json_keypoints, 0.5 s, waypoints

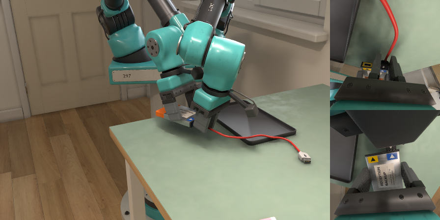R 707 64 56, 23 28 -93, 76 -65 0, 74. L 775 111 51, -20 -23 -95, 77 -64 0, 21. Camera 1666 48 465, -92 -4 -39, -2 100 -4
{"right": {"points": [679.1, 31.4, 168.1, 671.3, 94.9, 56.2, 743.1, 33.9, 56.3]}, "left": {"points": [798.8, 139.5, 165.1, 790.4, 98.2, 50.9, 759.2, 124.4, 51.0]}}

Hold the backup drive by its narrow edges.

{"right": {"points": [681.0, 33.4, 167.7, 679.3, 93.1, 56.2, 740.7, 41.9, 56.5]}, "left": {"points": [803.9, 145.5, 164.0, 789.3, 107.8, 50.2, 768.1, 125.7, 50.3]}}
